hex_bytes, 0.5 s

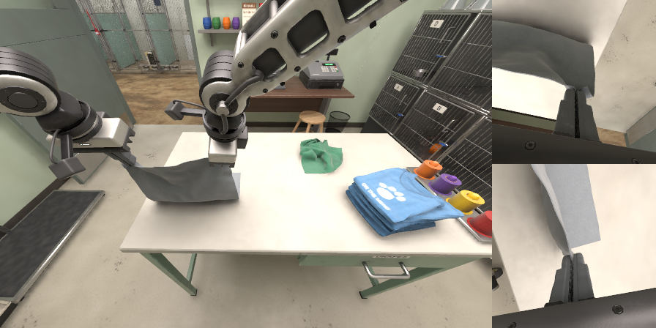R -59 261 300, -16 92 37, -2 -38 93, 2. L -282 259 295, -1 93 38, -100 0 -3, 2. Base. Head 0 43. Camera 1332, 0 68 73, 100 0 0

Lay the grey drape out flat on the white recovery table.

7C15279619217FB813FFFAE07FA9627FD924807FFF800800800800800
